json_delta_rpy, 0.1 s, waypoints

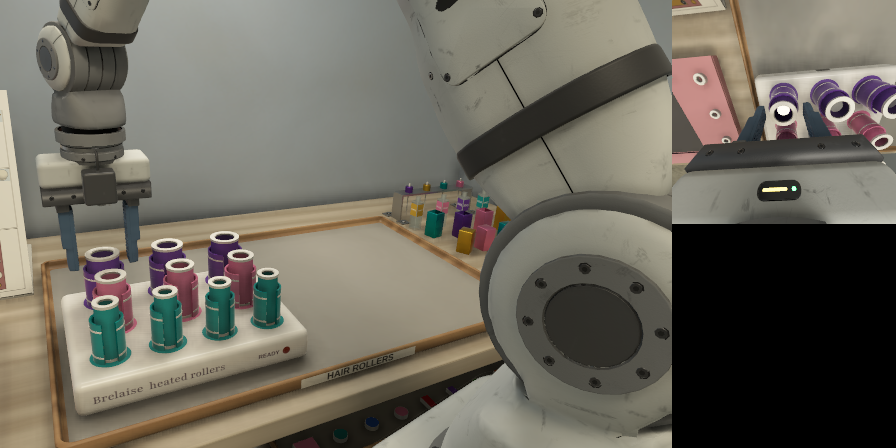R 571 106 110, 1 0 -100, -19 -98 0, 54. Camera -19 276 376, 69 -63 -35, -66 -75 7

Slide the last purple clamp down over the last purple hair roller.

{"arm": {"position": {"x": -6.6, "y": -7.5, "z": 70.0}, "rotation": {"roll": -0.1, "pitch": -0.2, "yaw": -0.7}, "grip": 0.77}}
